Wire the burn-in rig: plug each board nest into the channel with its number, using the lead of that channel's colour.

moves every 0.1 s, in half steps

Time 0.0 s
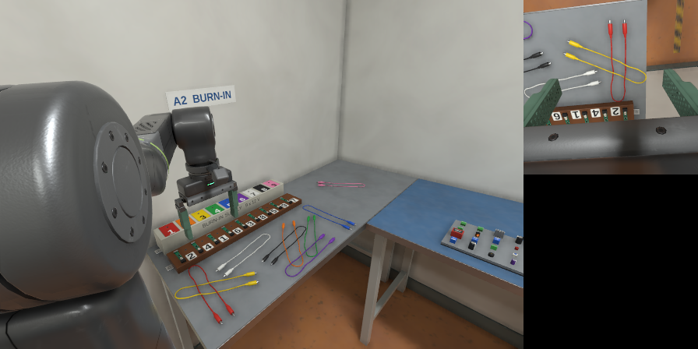C523 R467578368500600500424500436110e471509276

hold
R499500498 B500498500
B499493500
B498485500
B497478500
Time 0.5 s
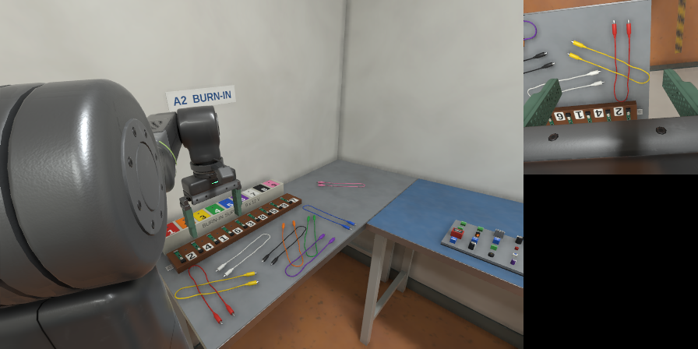C523 R470578370500600500424500436110e474509278

B496471500
B495465500
B495458500
B494452500
B493447500
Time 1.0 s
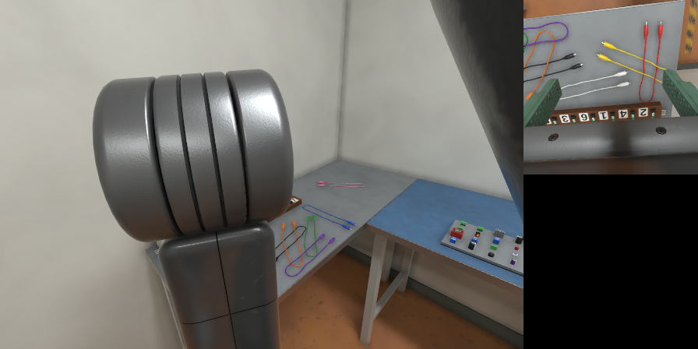C523 R486578381500600500424500436110e491509289

B492443500
B492439500
B492436501
B492433501
B491431500
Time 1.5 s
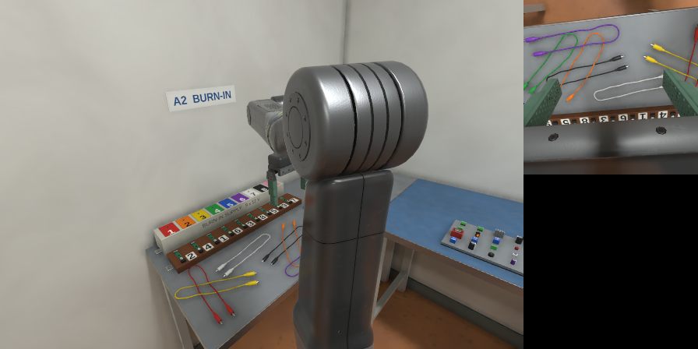C523 R515578399500600500424500435110e520509308

B490430500
B491429500
B491430500
B491431500
B491433500
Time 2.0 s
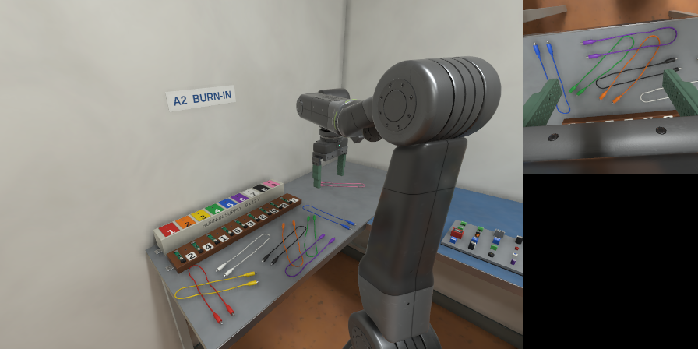C523 R551578422500600500424500435110e553509329

B491435500
B492438500
B493442500
B493447500
B494452501
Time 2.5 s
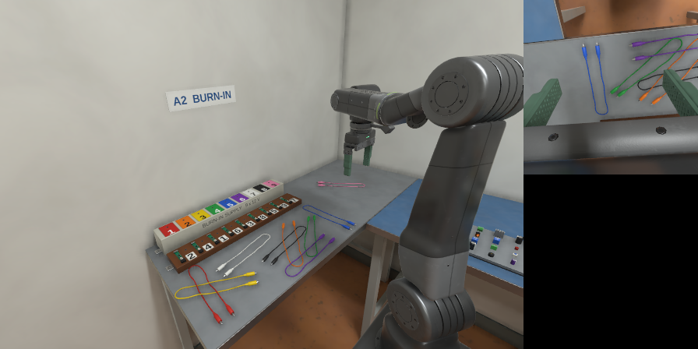C523 R579578440500600500424500435110e581509347

B494457501
B495464500
B496470500
B497477500
B498484500
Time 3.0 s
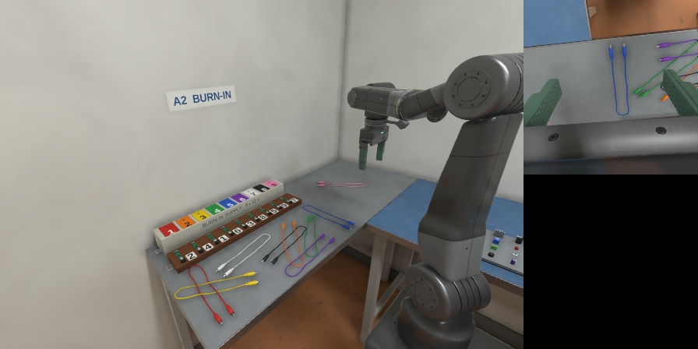C523 R593578449500600500424500435110e597509357

B499492500
hold
hold
hold
hold
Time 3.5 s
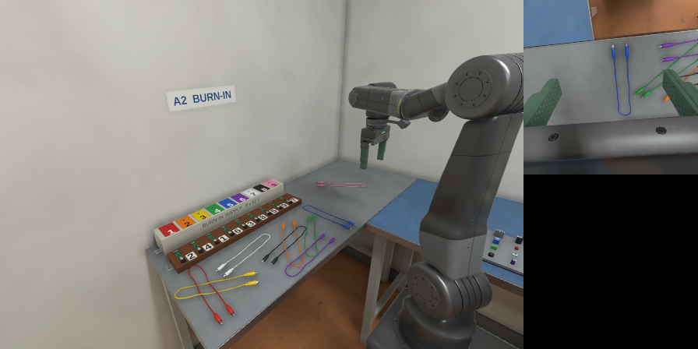C523 R594578450500600500424500435110e598509358

hold
R499490498e500490500
R499474498e500474500
R499460498e500462500
R499456498e500458500
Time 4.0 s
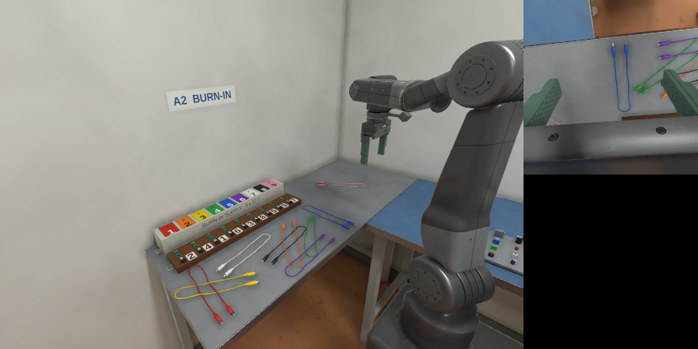C523 R594572450500600500424500435110e598504358

R500460500e500458500
R500474500e500470500
hold
hold
hold
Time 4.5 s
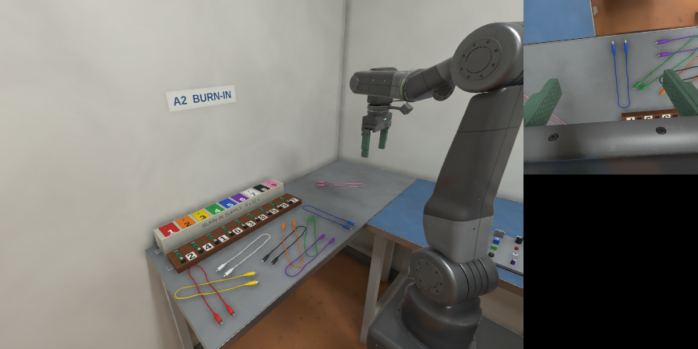C523 R594567450500600500424500435110e598498358

hold
R491502497502490496460
R479510495507478493500
R467532491511466488500
R459552489512456482500
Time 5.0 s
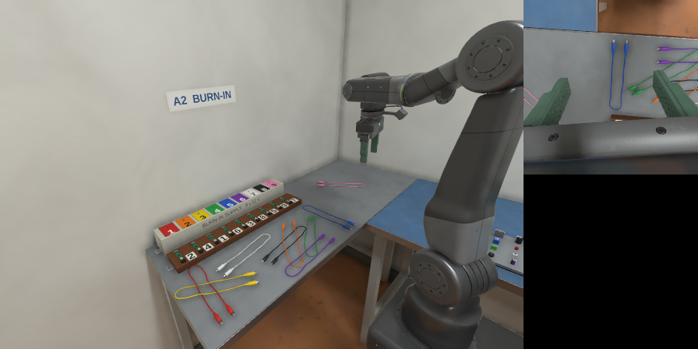C523 R588573449507600506438509422078e599498356

R454564490513452479500
R452568489511450478500
R453568488510450476500
R453568488507452476500
R454568490505452472500
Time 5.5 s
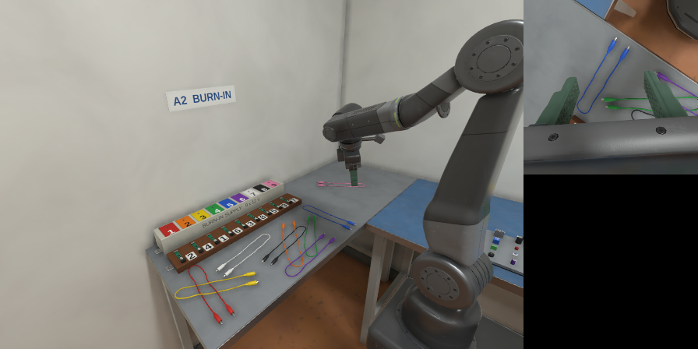C523 R576591446523595522484526405070e597498356

R453568491504452471500
R452566489504454471500
R452566489501456470500
R453566488500456468500
R454566490499456467500
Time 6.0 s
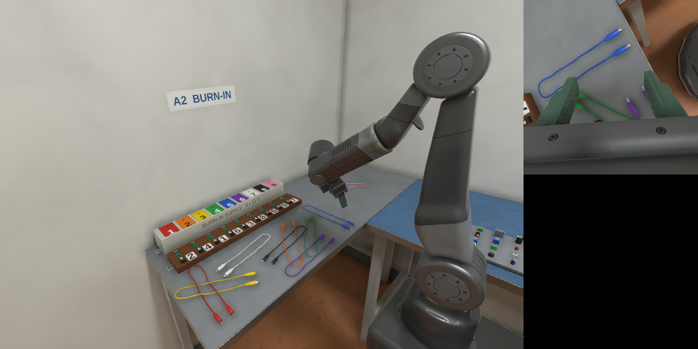C523 R564608444537586535529525408070e585500366

R454566490497458463500
R453568488494460463500
R454572490495462465500
R460574491495466467500
R474566494494478477500
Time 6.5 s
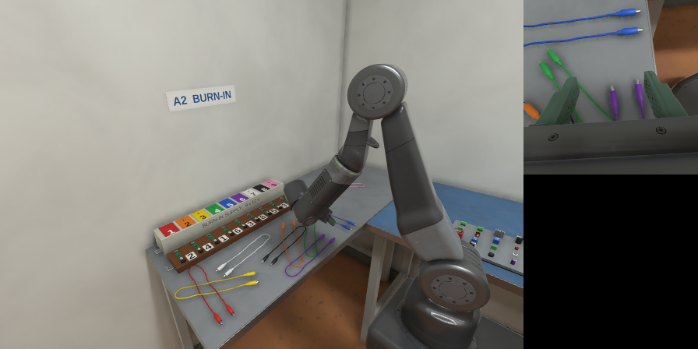C523 R550629441550572549568503427070e559509378

R488550496497490488500
R496528498
R501508497500498500500
hold
hold
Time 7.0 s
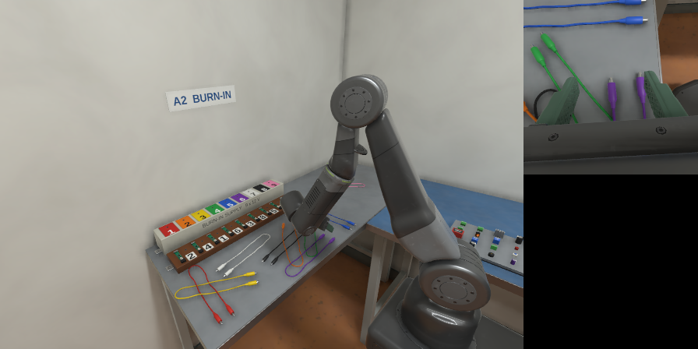C523 R549635440551571550570500429070e551514381

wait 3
R503498501
hold
R502498499
hold
hold
R500498500500500500460
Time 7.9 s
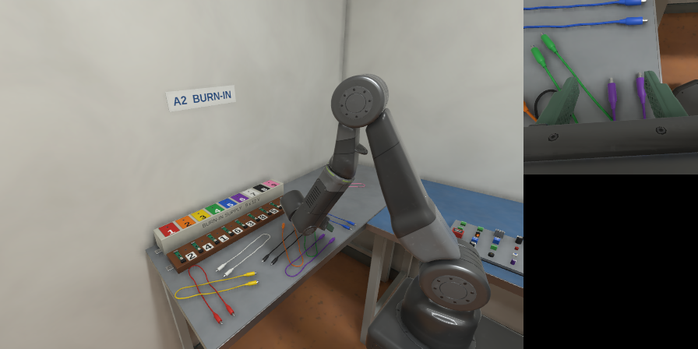C523 R549634440550571550570500429070e552514381

R500498500500500500460
R502500499500500500460
hold
R502498499500500500462
hold
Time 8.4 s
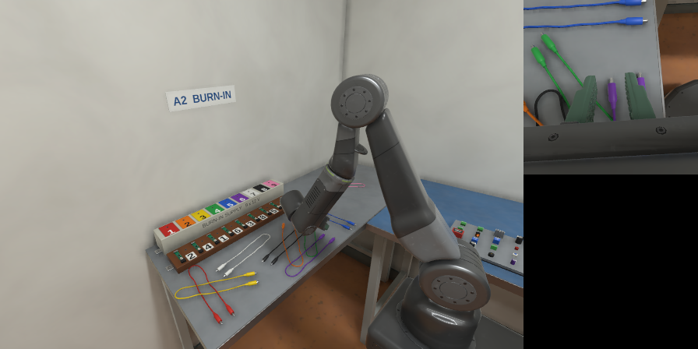C523 R549634440551571550570499429030e552514381

hold
hold
hold
hold
R502510499
R503526501
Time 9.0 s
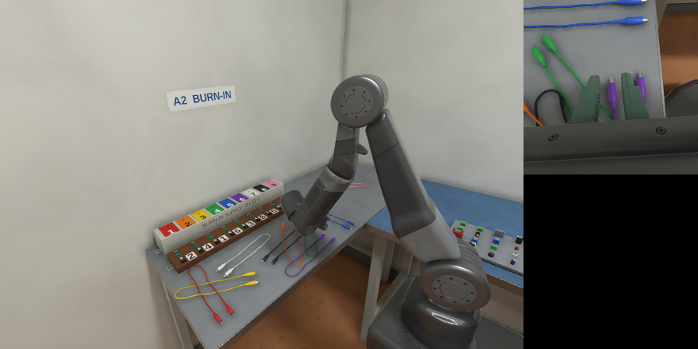C523 R549635440551571550570500429022e551514382

R501538502501498502500
R500544500501496502500
R502542499
R502534499
R502522499
